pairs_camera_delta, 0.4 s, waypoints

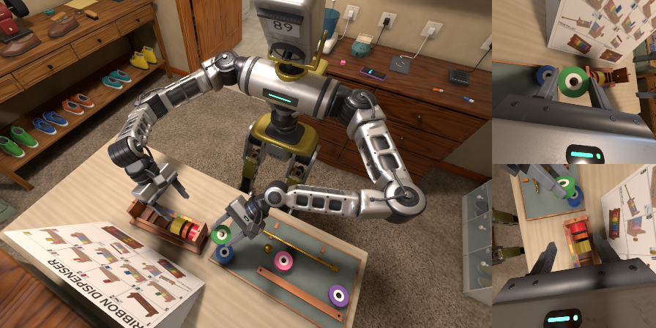R -201 121 670, 40 72 57, -44 69 -57, 70. L -70 206 677, -72 61 32, -65 -76 0, 55. Base. Camera 799, 1 -59 -81

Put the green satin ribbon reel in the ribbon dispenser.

R: position x=+26 y=+0 z=-9 rotation rx=-4.8 ry=+12.0 rz=-7.6 | L: position x=-39 y=-29 z=+1 rotation rx=+10.2 ry=-14.4 rz=-2.0 grip=-9 | base forward=+0 left=+0 turn_left=+0.0
